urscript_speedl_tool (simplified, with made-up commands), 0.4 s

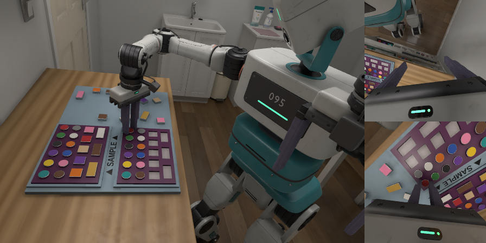R -103 525 661, 0 100 0, -61 0 -79, 25. L 270 298 262, 0 100 0, 56 0 -83, 128. Base. Camera 562, 9 58 81, 99 -15 0

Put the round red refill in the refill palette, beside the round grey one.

right: speedl(in_tool([0.000, 0.000, 0.000, 0.00, 0.00, 0.00]), a=5)
right: rq_move(176)
left: speedl(in_tool([0.000, 0.000, 0.000, 0.00, 0.00, 0.00]), a=5)
left: rq_move(0)
set_base([0.000, 0.000, 0.000])
